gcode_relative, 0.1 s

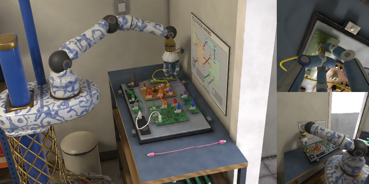R 653 145 62, 0 1 -100, -8 -100 -1, 13, tips 0 17 126, 13 1 150, -13 3 149. Base. Camera 104 -1743 1053, 16 86 -49, 97 -22 -6

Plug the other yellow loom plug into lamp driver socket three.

G91 G1 X0.9 Y-0.2 Z-0.7 A0.0 B0.0 C0.0 S0.5
